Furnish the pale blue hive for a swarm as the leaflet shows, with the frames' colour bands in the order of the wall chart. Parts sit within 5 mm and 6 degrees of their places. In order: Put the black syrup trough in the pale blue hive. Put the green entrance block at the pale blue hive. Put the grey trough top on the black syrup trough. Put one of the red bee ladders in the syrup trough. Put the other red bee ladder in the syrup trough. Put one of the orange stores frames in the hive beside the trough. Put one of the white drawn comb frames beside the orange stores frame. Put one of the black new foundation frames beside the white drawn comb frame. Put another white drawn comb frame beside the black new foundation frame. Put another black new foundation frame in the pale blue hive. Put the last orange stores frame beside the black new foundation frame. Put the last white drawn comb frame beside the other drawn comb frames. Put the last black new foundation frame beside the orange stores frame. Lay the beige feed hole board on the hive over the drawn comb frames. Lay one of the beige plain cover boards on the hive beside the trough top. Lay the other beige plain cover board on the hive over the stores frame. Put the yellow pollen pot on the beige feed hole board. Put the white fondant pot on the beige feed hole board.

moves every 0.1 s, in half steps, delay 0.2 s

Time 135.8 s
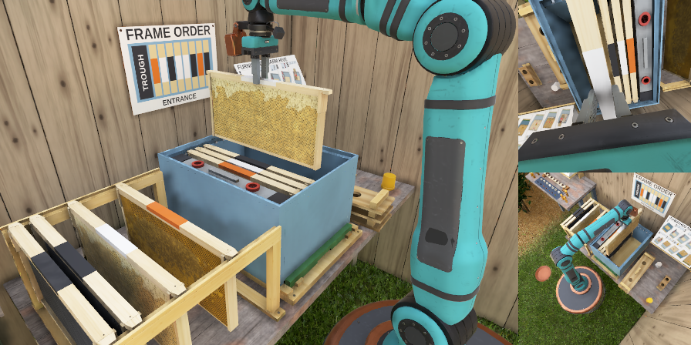C526 R500550506499600500434499425026

R499574497
R499600497
R499622497
R500630496
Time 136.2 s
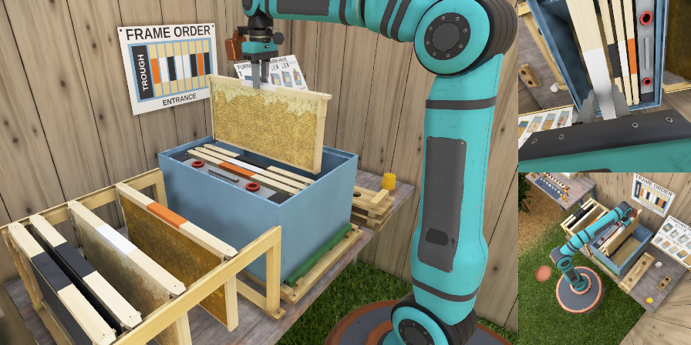C526 R500557506500600500434500425027

R500634496
R500634496
R500634496
R500632496
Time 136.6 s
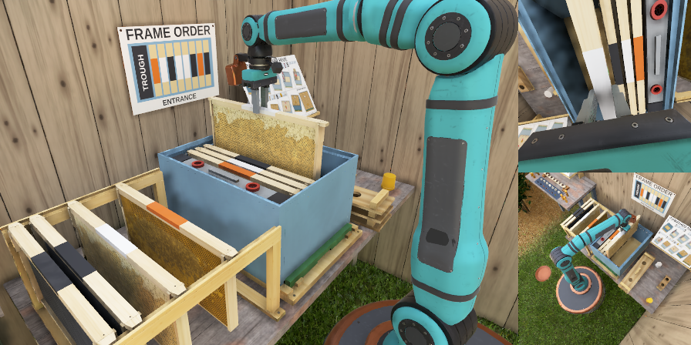C526 R500578506500600500434500425027

R500624496
R500610496
R500592496
R500574496
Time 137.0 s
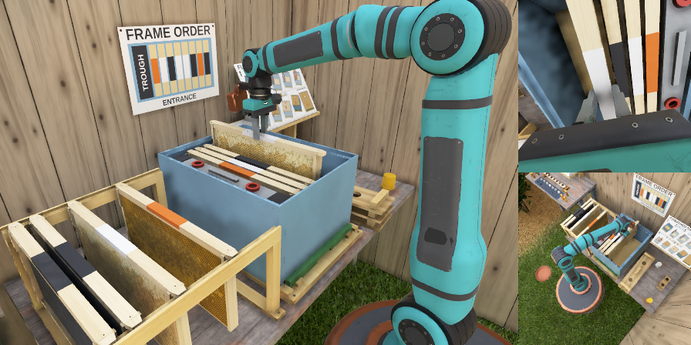C526 R500599505500600500434500425027

R499552495
R499532495
R497520494
R498512492
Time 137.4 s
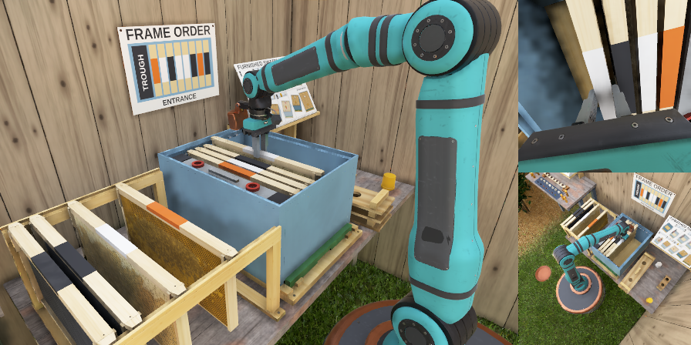C526 R499611505500600500434500425027

R499508495
R499506497500500500510
R499502497500500500503
hold
